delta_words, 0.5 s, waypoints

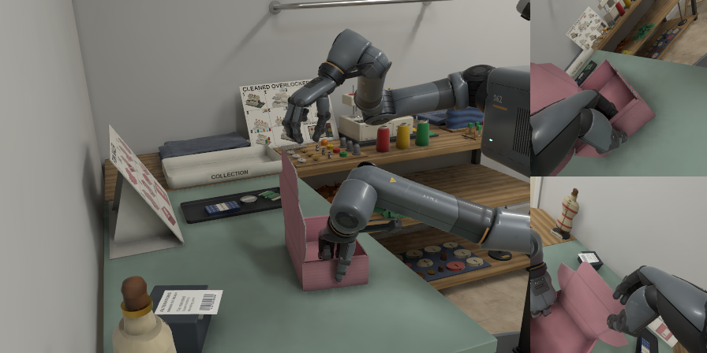R 81 275 1039, -9 100 -3, -91 -10 -39, 28, tips 17 24 123, 26 69 124, 6 69 124, -13 40 66. L 128 544 891, -9 99 -4, 12 -3 -99, 3, tips 17 -36 123, 24 -56 123, 6 -56 123, -14 -43 56. Base. Camera 581, -2 33 94, 100 5 0

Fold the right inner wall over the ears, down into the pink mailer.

R left 44 down 4 near 28 cw 18 open 1t499500500i500500499m500501500r500500500 L down 4 near 1 tipaway 0 close 3t504471486i499514494m500511494r500501501 B500500500
